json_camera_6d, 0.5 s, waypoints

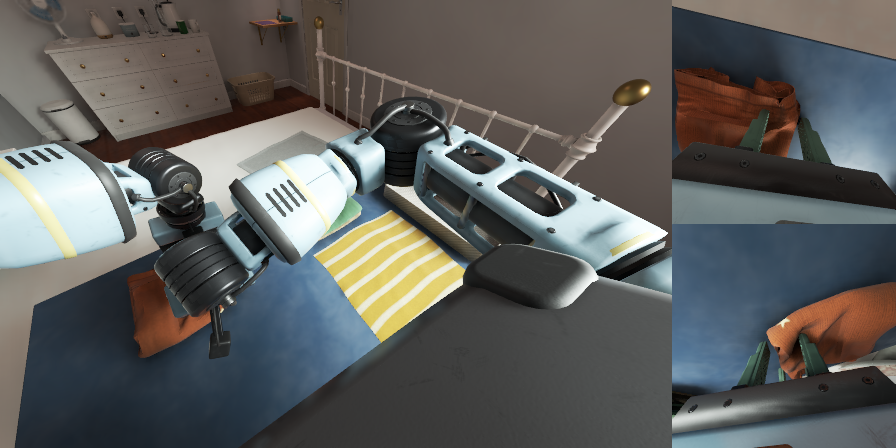R -224 130 431, -37 36 86, -80 34 -49, 42. L -288 70 492, -14 69 71, 79 -35 50, 42. Base. Head -31 49. Camera 1232, 0 -66 -75
{"right": {"position": [-0.224, 0.130, 0.431], "rotation": [0.466, 0.870, -0.164, -0.804, 0.338, -0.489], "gripper": 0.042}, "left": {"position": [-0.288, 0.070, 0.492], "rotation": [-0.596, -0.635, 0.492, 0.790, -0.354, 0.500], "gripper": 0.042}, "base": [0.000, 0.000, 0.000], "head": [-0.549, 0.850]}

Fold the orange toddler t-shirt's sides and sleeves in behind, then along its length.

{"right": {"position": [-0.225, 0.131, 0.433], "rotation": [0.466, 0.869, -0.165, -0.804, 0.338, -0.488], "gripper": 0.039}, "left": {"position": [-0.289, 0.072, 0.494], "rotation": [-0.595, -0.634, 0.493, 0.791, -0.354, 0.499], "gripper": 0.039}, "base": [0.000, 0.000, 0.000], "head": [-0.547, 0.849]}
